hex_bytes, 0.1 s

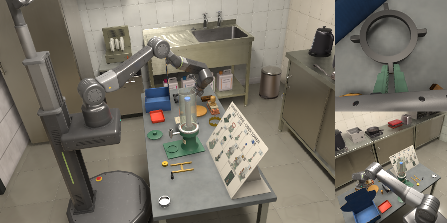R 82 918 1647, -43 84 33, 61 0 80, 9. Base. Camera 952, -4 52 85, 100 8 0

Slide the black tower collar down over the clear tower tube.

89B7FA7138097E1807FFF800800800
